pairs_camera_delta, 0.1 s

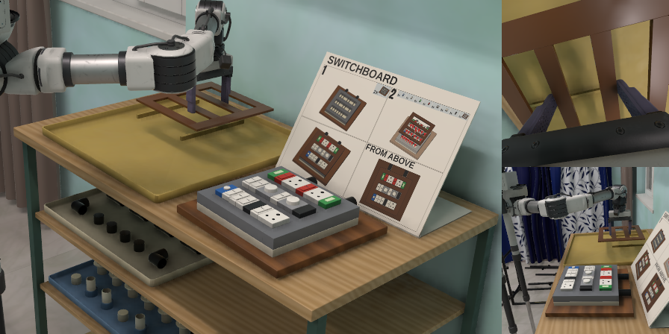R -104 -156 2054, -5 91 42, -75 24 -61, 93. Base. Camera 818, 5 -91 -41

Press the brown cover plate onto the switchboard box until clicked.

position x=+10 y=+14 z=-47 rotation rx=-0.2 ry=+0.4 rz=+0.3 grip=-10 | base forward=+0 left=+0 turn_left=+0.0
